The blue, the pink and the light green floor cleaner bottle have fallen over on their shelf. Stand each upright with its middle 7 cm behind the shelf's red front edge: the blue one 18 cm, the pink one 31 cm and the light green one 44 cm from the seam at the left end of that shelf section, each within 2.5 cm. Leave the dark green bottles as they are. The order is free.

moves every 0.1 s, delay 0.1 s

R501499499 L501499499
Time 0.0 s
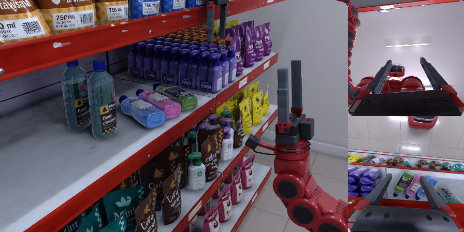C524 R535554528500600500449500414080e579492508 L556543409488402513446495416080e606613373

R502500498 L498500502500500498500
R504503497 L493502507501501494500
R507508495 L485505516498502488500
R511514494 L477508526494503484500
R514518492 L472511535489504481500
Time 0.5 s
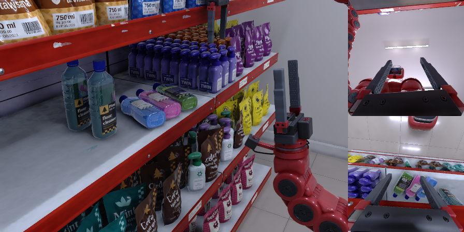C524 R536556527500600500449500414080e581494509 L553544412481403514445499417080e608613376

R517524490 L469513539487504480500
R516527490 L467514542485505480500
R512515494 L466514543484505479500
R507507495 L466515542484505479500
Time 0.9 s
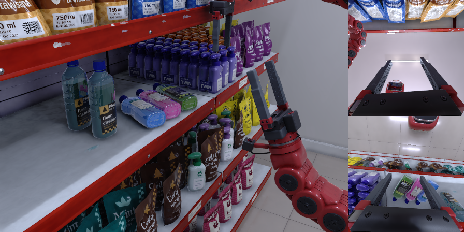C524 R540563524500600500449500414080e587502509 L542548425462412528441500419080e609612376

L466516541484505479500
R501500498 L466517541483505480500
L467517542483505480500
L467516542483505480500
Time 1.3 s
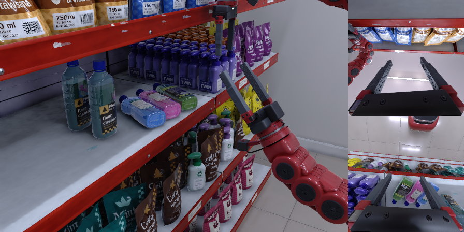C524 R541564524500600500449500414080e588503509 L531553439446429545436500423080e606609377

L468517542482504480500
L468519543482505480500
L468519542482505481500
L468520542482505481500
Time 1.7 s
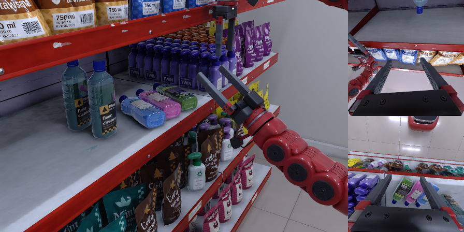C524 R541564524500600500449500414080e588503509 L520559453436452559432500426080e598606381

L468520543481505481500
L468520543481504481500
L467521543480504481500
L467520543481504482500
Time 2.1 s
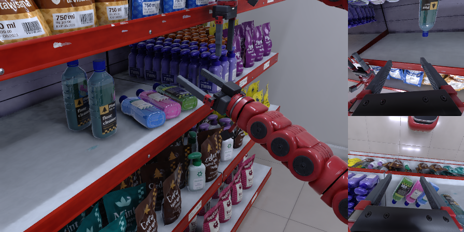C524 R541564524500600500449500414080e588503509 L510565465432475569429500430080e588602385

L467521544480505482500
L466523545480505482500
L465523545479505482500
L464524546479504483500
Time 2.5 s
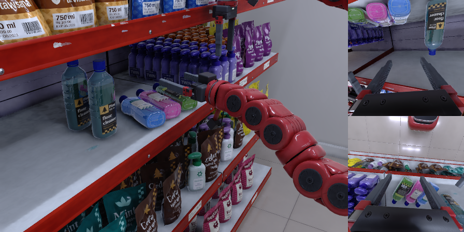C524 R541564524500600500449500414080e588503509 L498574483435507575425500434080e565590396

L463525548479504483500
L462525550480504484500
L461526550482504485500
L464526549484503487500
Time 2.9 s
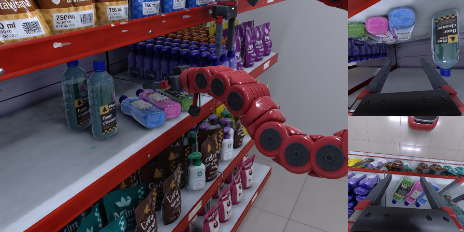C524 R541564524500600500449500414080e588503509 L486581497441532574422500438080e554580409

L467525545487502490500
L475521537490501493500e481459556
L483516528493501496500e486468540
L490508516
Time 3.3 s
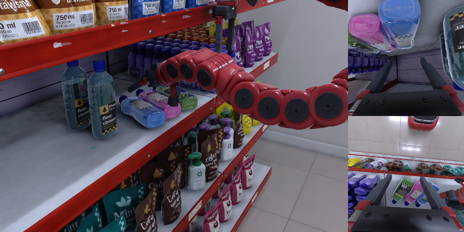C524 R541564524500600500449500414080e588502509 L473591514449551569420501441080e544563433

R501498498 L496503507498500499500
L498499501
hold
hold
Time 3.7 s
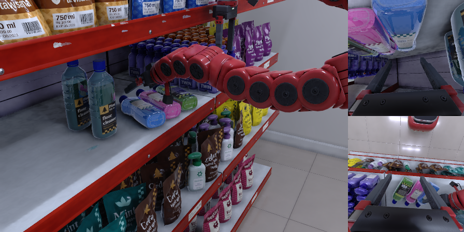C524 R542564524500600500449500414080e588502509 L472592517450553568419500441080e543560436

hold
R501499499
hold
R502498499 L501498498
R502498498
R502498498 L501498497
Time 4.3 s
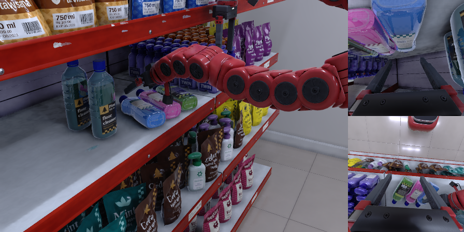C524 R542564524500600500449500414080e588502509 L471593517450553568419500441080e543560436

L501498498
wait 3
R501500499
R501503499e498500500 L501498499e499500502
R501506499e498504500 Le498502502
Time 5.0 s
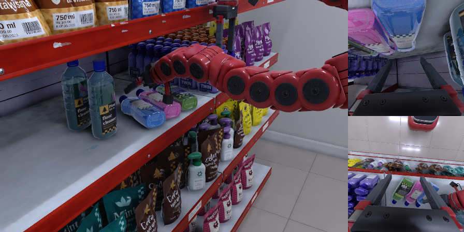C524 R542564524500600500449500414080e588502509 L472592517450553568419500441080e543560436

R501509498e498508500 Le498504502
R501511498e498512500 Le497505502
R501515498e498515500 Le497507502
R501518499e497518500 Le497508502
